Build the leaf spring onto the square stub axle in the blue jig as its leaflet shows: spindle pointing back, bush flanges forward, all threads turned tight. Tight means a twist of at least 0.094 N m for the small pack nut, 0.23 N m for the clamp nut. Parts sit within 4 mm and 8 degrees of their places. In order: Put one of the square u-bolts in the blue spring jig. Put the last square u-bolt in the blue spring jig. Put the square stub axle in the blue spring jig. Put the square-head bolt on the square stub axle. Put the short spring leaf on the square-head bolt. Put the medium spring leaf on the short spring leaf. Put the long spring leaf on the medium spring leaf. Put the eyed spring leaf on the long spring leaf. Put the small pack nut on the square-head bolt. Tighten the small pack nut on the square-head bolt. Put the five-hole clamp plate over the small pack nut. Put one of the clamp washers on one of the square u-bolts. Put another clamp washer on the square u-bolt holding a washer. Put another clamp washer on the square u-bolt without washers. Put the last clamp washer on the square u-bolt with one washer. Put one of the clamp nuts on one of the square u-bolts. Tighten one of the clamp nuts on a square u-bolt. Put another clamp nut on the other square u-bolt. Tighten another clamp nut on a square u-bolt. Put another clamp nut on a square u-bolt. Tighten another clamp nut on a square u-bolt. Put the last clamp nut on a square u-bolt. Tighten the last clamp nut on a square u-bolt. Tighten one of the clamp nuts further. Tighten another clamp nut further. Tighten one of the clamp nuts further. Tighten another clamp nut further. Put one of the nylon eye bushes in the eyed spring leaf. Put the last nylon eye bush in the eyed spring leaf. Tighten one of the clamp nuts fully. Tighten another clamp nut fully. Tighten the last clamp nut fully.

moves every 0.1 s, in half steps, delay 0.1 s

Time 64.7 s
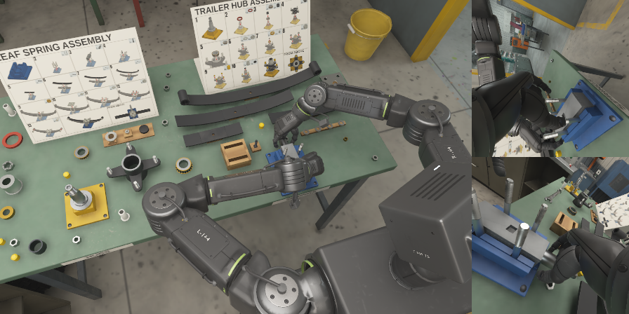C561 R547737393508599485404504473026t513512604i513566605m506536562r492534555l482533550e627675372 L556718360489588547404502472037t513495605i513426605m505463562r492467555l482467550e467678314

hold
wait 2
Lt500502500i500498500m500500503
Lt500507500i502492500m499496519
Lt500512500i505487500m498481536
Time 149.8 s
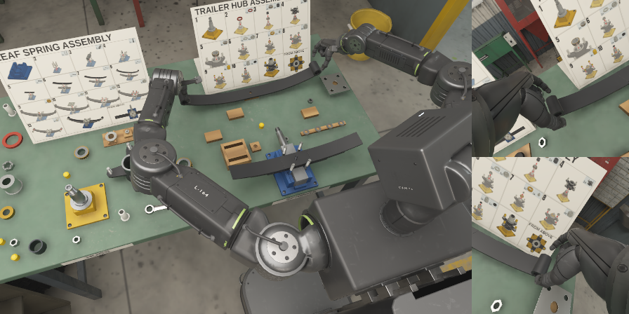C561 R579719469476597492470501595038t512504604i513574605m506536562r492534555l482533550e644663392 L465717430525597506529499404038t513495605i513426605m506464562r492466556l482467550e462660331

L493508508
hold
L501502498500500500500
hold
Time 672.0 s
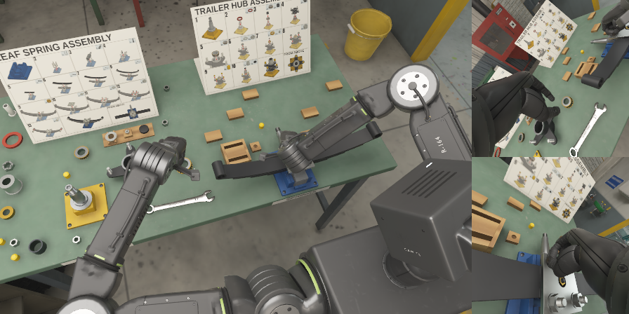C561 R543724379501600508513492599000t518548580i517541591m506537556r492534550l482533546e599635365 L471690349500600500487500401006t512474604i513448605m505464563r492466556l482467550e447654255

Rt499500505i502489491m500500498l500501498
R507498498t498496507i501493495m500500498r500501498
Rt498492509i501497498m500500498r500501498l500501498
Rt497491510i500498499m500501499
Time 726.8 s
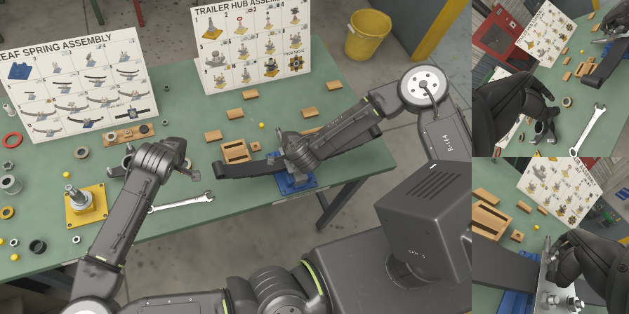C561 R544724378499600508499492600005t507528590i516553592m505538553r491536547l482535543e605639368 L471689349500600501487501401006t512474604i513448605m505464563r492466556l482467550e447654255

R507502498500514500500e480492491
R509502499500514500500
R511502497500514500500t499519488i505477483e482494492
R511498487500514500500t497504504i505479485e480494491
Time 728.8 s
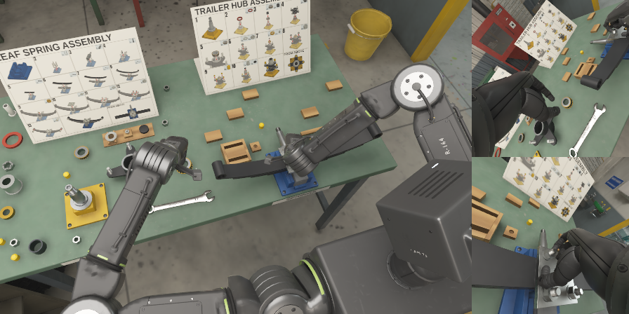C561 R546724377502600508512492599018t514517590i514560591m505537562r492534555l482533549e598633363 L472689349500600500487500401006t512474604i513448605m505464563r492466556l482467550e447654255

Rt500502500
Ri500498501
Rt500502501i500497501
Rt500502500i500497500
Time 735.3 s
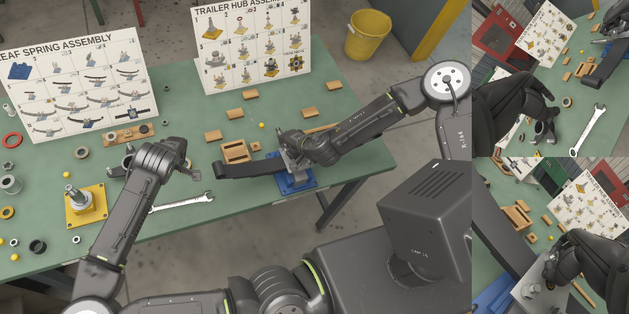C561 R545724378496600507454492588005t513528590i515553592m505538553r491535547l482535543e618638370 L472689349500600501487501401006t512474604i513448605m505464563r492466556l482467550e447654255

R499502497500532500500
R501502498500532500500e468506496
R501502498500534500500
R501502498500534500500
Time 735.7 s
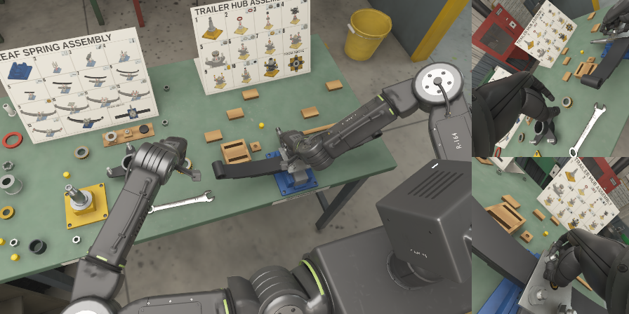C561 R544724378497600507471492595005t510528590i515553592m505538553r491535547l482535543e614640370 L471689349500600501487501401006t512474604i513448605m505464563r492466556l482467550e447654255

R503502499500528500500
R503502499502520501500
R503502499502514501500
R503502499500512500500
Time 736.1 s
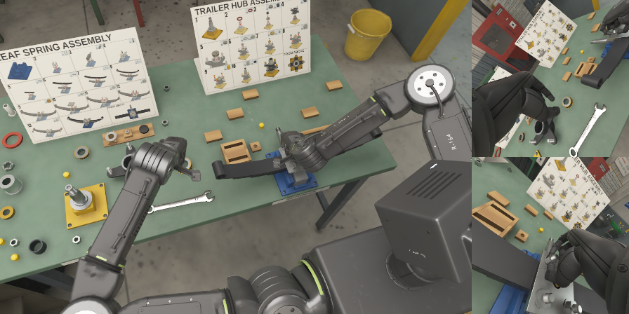C561 R544724378498600508486492599005t508528590i515553592m505538553r491535547l482535543e610641369 L471689349500600501487501401006t512474604i513448605m505464563r492466556l482467550e447654255

R504502499500512500500t511524483r500501500
R504502499500514500500
R504502499501514498500e484500497
R503498499500498500500
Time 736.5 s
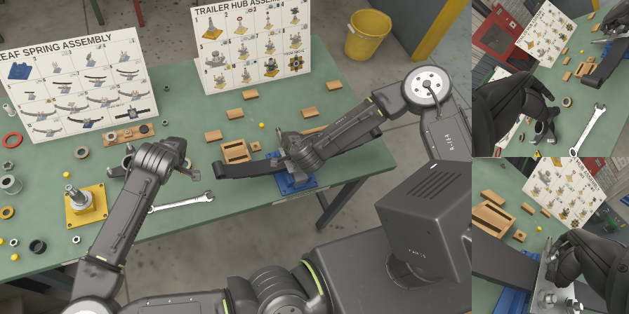C561 R544724378499600508492492599005t508528590i515553592m505538553r491536547l482535543e608641369 L471689349500600501487501401006t512474604i513448605m505464563r492466556l482467550e447654255

hold
Rt513524482
hold
hold
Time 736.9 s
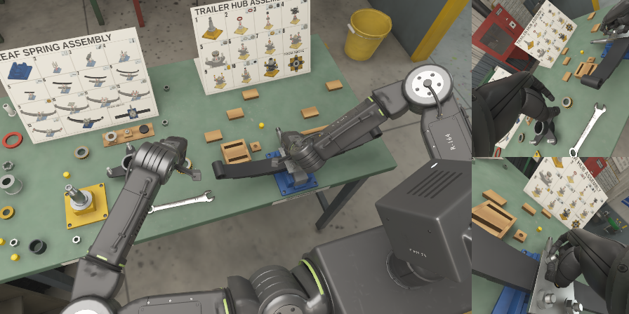C561 R544724378499600508489492599005t508528590i515553592m505538553r491536547l482535543e609640369 L471689349500600500487500401006t512474604i513448605m505464563r492466556l482467550e447654255

R504500499500498500500t511521487i504480487
R508500500502492501500t504509496i501491496
R508500500502486501500t499500500i500501500
R508500500500484500500t499499500
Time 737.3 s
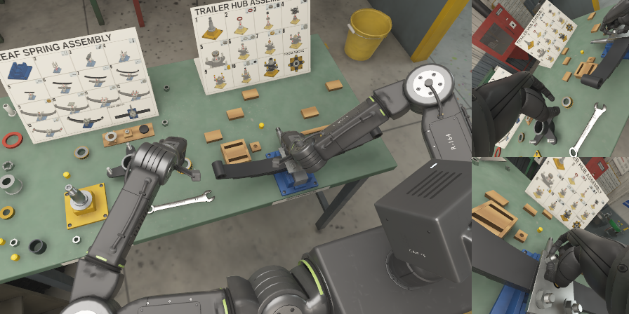C561 R544724378499600508487492599005t509528590i515553592m505538553r491536547l482535543e609640369 L471689349500600501487501401006t512474604i513448605m505464563r492466556l482467550e447654255

R506500500500486500500t499498500i500502500
R504500499500488500500t500497500i500503500
Rt500494500i499505500m500500501r500500501l500500501
Rt503495500m500499504r500498503l500498502
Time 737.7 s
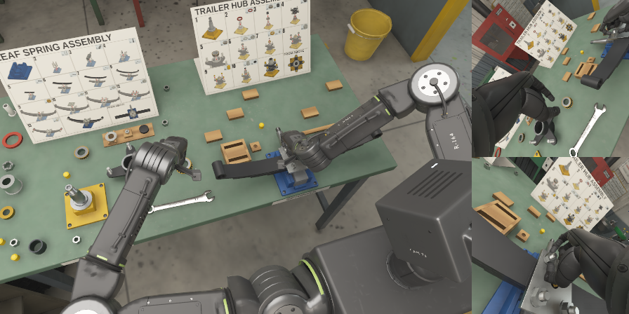C561 R545724379498600508477492597009t508525590i515556592m505538553r491536547l482535543e612640370 L472689349500600501487500401006t512474604i513448605m505464563r492466556l482467550e447654255

Rt504496500i499501500m500500505r500499503l501497503
R503496499t504499500m500500505r500499505l500499503
R503490499t503500500m500500505l500500502
R503480499t502500500m500499504l500500502
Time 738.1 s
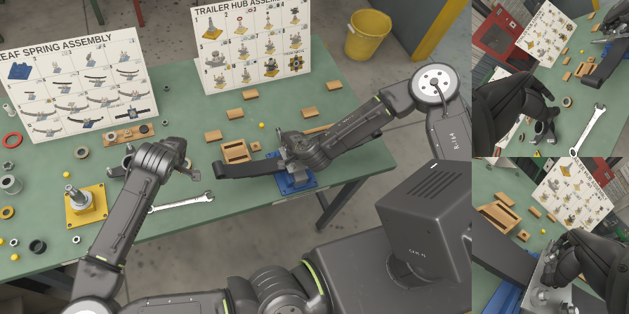C561 R545724378498600508477492597014t512521590i514558592m505538558r491535551l482533546e612640370 L471689349500600501487501401006t512474604i513448605m505464563r492466556l482467550e447654255

R503472499m500499503r500500502
R503468499
R503476499m500500501l500500501
Rr500500501l500500501
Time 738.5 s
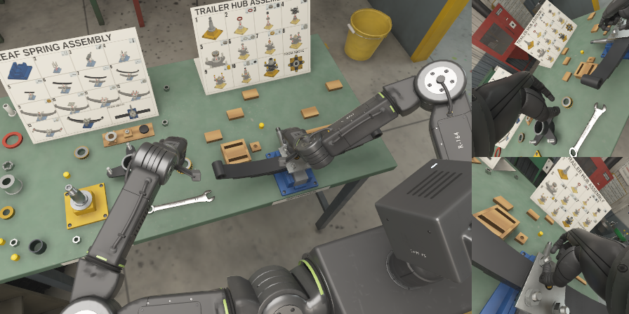C561 R545719378498600508477492597013t514521590i514558592m505536562r491535554l482533548e614637369 L471689349500600501487501401006t512474604i513448605m505464563r492466556l482467550e447654255

Rl500500501
Rl501500501
Rr500499501l501500501
R503498499500498500500
R505490497500484500500l500500501
R508480496500468500500
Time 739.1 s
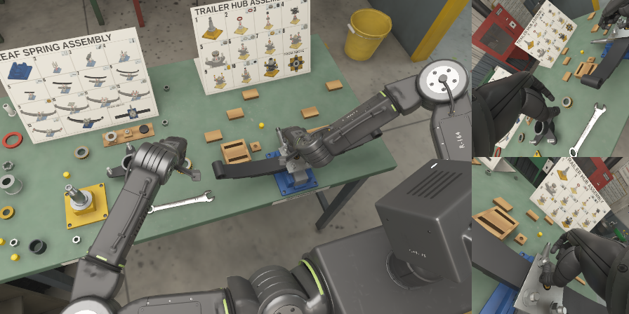C561 R545718378498600508476492597013t514521590i514558592m505537562r491534555l482533549e614637369 L471689349500600501487501401006t512474604i513448605m505464563r492466556l482467550e447654255

R515476492500458500500e551480497
R520480490500454500500e558478495
R525484487500452500500e561482494
R526488485500452500500e563488495
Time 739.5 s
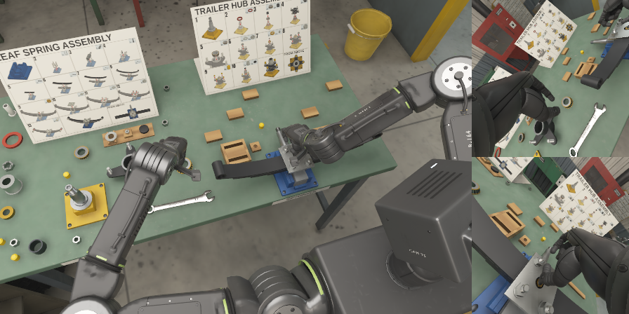C561 R546715378497600508459492591013t514521590i514558592m505537562r491534556l482533550e622634368 L471689349500600501487501401006t512474604i513448605m505464563r492466556l482467550e447654255

R526490485499452502500e563492493
R528496484497454501500e566506496
R528496484498454499500e568516496
R530498484500454500500e566526496
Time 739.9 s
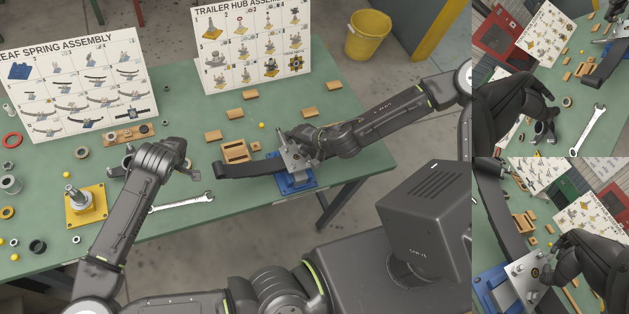C561 R550713375494600506432492573013t514521590i514558592m505537562r491534556l482533550e633632367 L471689349500600501487501401006t512474604i513448605m505464563r492466556l482467550e447654255

R528500484500454500500e565520493
R528502484499452502500e557518491
R528504484499452502500e552516489
R528506486498454499500e547512490
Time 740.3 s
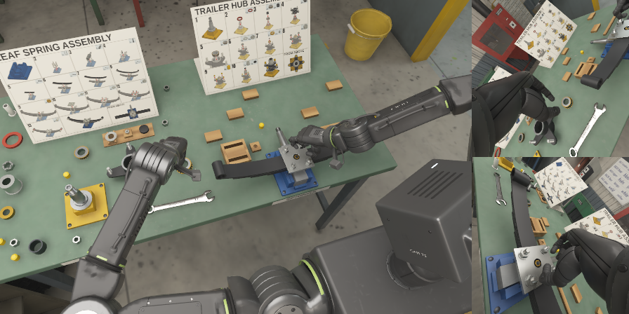C561 R555713372493600504414492550013t514521590i514558592m505537562r491534556l482533550e644636366 L471689349500600501487501401006t512474604i513448605m505464563r492466556l482467550e447654255

R526510485498454499500e532510491
R523512486498454499500e517500493
R518516489500454500500e501490496
R513516493500460500500e492488500
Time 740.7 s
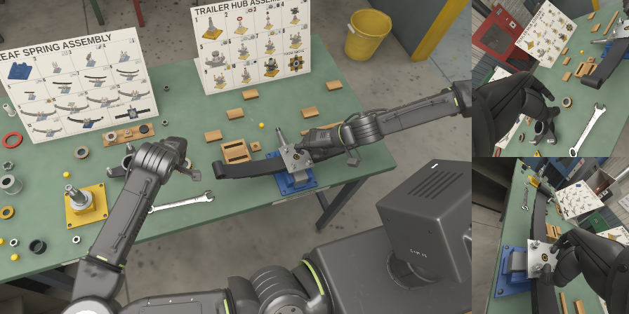C561 R559715370493600501403493524013t514521590i514558592m505537562r491534556l482533550e651638364 L471689349500600501487501401006t512474604i513448605m505464563r492466556l482467550e447654255

R508514496502472501500e491496501
Re497506503
R503504497500494500500
Re508514502
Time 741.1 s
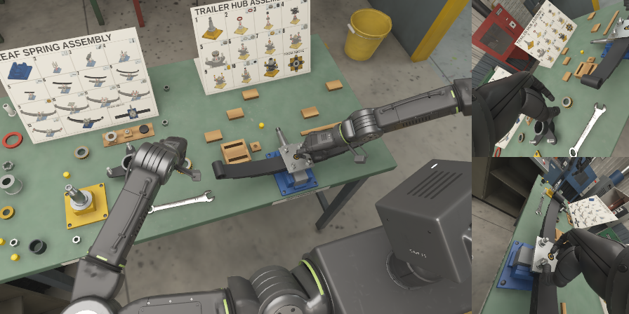C561 R561718369492600501400492505013t514521590i514558592m505537562r491534556l482533550e651637364 L471689349500600501487501401006t512474604i513448605m505464563r492466556l482467550e447654255

hold
R501500498
hold
hold
